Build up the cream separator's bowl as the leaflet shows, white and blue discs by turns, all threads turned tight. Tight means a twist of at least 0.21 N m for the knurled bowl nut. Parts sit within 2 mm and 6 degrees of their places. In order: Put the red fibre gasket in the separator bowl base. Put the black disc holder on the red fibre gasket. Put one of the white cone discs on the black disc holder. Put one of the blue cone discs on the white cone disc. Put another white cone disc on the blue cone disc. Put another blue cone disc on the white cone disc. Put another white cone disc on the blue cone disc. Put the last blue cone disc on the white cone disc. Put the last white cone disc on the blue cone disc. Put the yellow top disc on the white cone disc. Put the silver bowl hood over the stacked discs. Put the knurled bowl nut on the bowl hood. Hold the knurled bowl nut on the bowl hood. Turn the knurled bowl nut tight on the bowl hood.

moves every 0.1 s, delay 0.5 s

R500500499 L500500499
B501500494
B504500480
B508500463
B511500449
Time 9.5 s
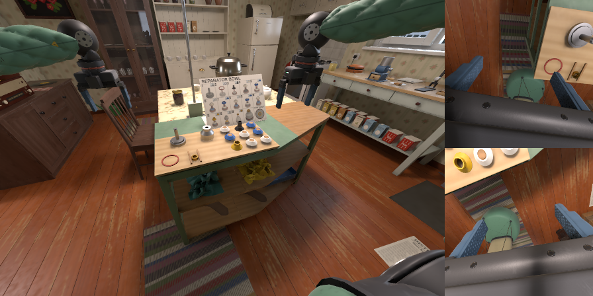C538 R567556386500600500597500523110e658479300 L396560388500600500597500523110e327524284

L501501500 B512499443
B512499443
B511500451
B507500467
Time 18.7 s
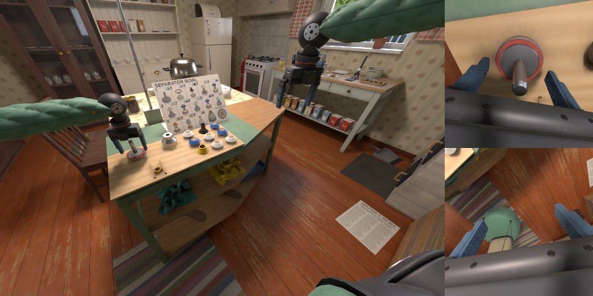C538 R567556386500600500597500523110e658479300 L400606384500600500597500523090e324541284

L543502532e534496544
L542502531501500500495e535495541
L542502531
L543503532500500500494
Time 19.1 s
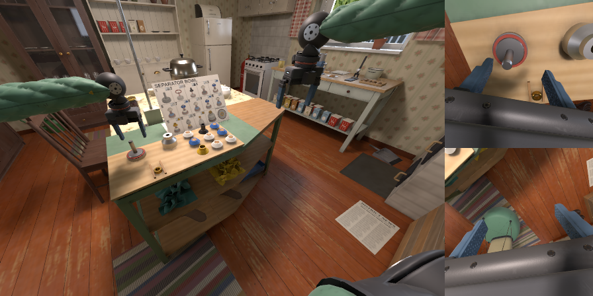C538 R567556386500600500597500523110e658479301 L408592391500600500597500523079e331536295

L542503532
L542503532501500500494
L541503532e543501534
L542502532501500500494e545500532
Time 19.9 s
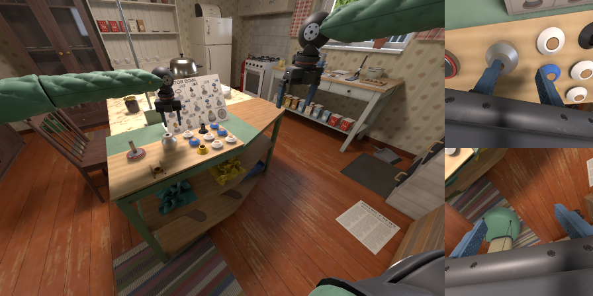C538 R567556386500600500597500523110e658479300 L444594419500600499597501523056e362535327

L527516521
L515519512
L505513505
hold
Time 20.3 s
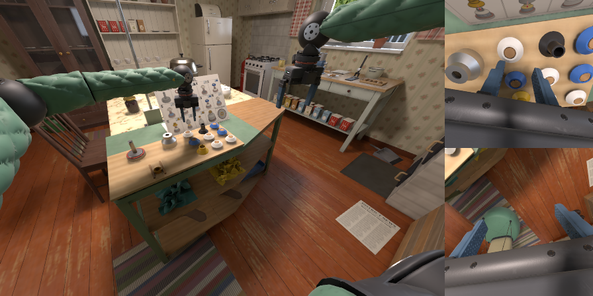C538 R567556385500600500597500523110e657479300 L462595433499600499597501522044e382536340

hold
hold
hold
hold
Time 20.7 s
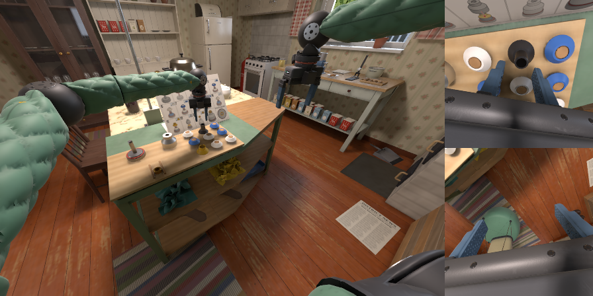C538 R567556385500600500597500523110e657479300 L472602441499600500597501522044e392540344

L498500498
hold
hold
hold
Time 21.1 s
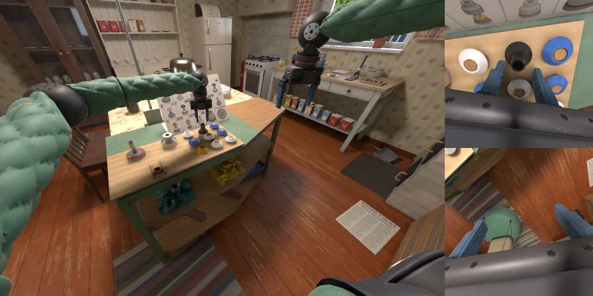C538 R567556385500600500597500523110e657479300 L473602441499600500597501522044e392540345

L500511498
L500521497500500499500
L500524497
L499520499
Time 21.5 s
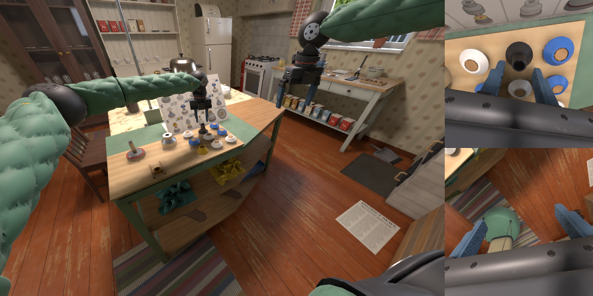C538 R567556385500600500597500523110e657479300 L472602441499600500597500522044e391540344

L500513499
hold
hold
hold
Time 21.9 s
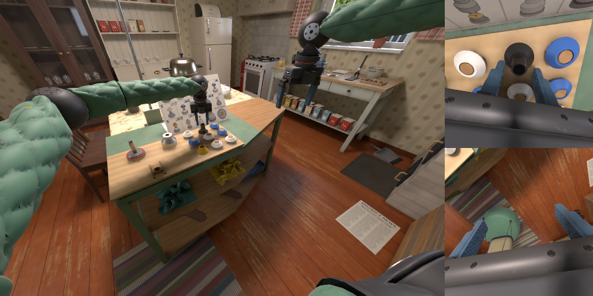C538 R567556385500600500597500523110e657479300 L473609441500600500597500522044e391544345

hold
L499500499500500500475
hold
hold
hold
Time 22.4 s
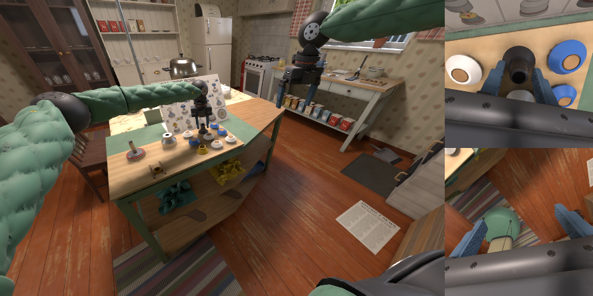C538 R567556385500600500597500523110e657479300 L473612441500600500597500522044e391546345

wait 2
L499498499
L499485499500500500490
L499469498e503483499
L495455495
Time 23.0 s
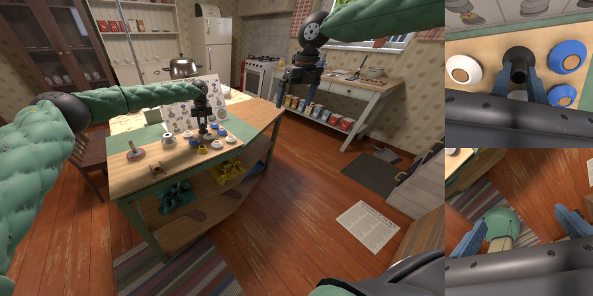C538 R567556385500600500597500523110e657479300 L473612441500600500597500522025e391545345

L489450491
L477456482
L466469474
L457482468
L454492465
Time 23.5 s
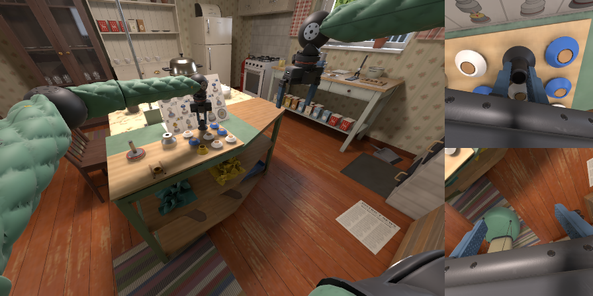C538 R567556385500600500597500523110e657479299 L472601440500600500598500522025e390539344

L454499465e456499472
L453501464e456498469
L453501464e458500468
L453501465e460503467
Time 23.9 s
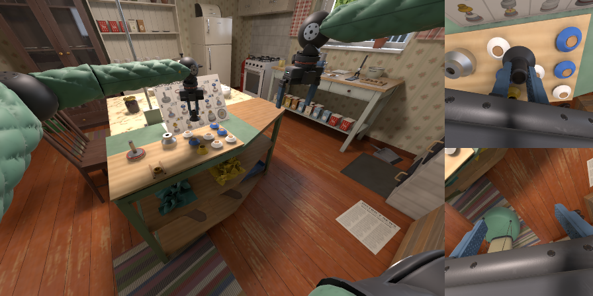C538 R567556385500600500597500523110e657479300 L459586430500600501598500522025e375532335

L453501464e460505464
L453501464e462503462
L453501464
L453501465
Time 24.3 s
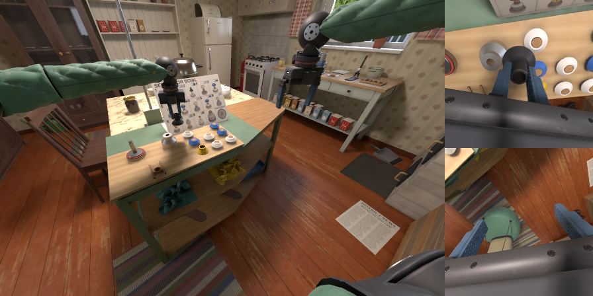C538 R567556386500600500597500523110e658480300 L440586416500600501598500522025e356531321

L453501464
L454501465e470504458
L463504472
L475506481
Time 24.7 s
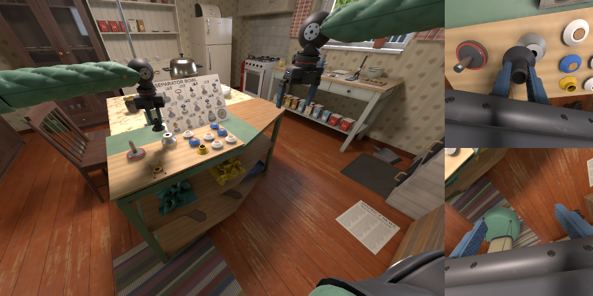C538 R567556386500600500597500523110e658480300 L421585401500600500598500522025e339531305

L487506489
hold
hold
hold
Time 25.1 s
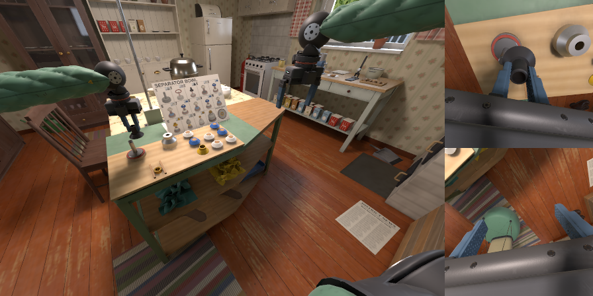C538 R568556386500600500597500523110e658480300 L402586388500600500597499522025e326534287

hold
hold
L501500500
hold
hold
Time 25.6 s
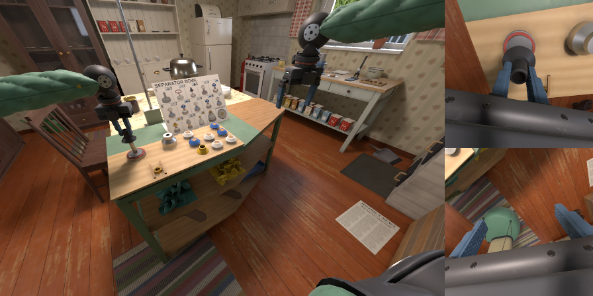C538 R567556386500600500597500523110e658480300 L399587385500600500598500522025e324535284

hold
L500506499
L500512499
L499519499
L499523499
L500529499
